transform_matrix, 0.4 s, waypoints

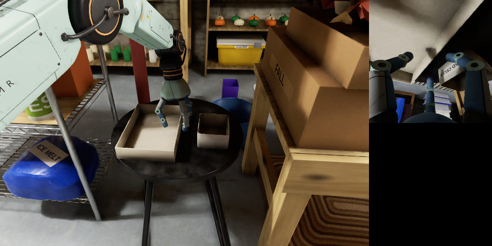R 568 237 601, -7 -24 -97, 71 -69 12, 74, tips 0 -48 147, 38 22 147, -38 21 147. Camera 179 -267 1051, 51 63 -58, 77 -64 -1
matrix: 0.699 0.712 -0.066 0.568 0.683 -0.691 -0.237 0.237 -0.214 0.121 -0.969 0.601; gripper: 0.074; thumb: 0.000 -0.048 0.147; index: 0.038 0.022 0.147; middle: -0.038 0.021 0.147

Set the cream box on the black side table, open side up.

matrix: 0.699 0.712 -0.064 0.551 0.680 -0.690 -0.248 0.232 -0.221 0.129 -0.967 0.672; thumb: 0.000 -0.045 0.147; index: 0.039 0.023 0.147; middle: -0.039 0.023 0.147
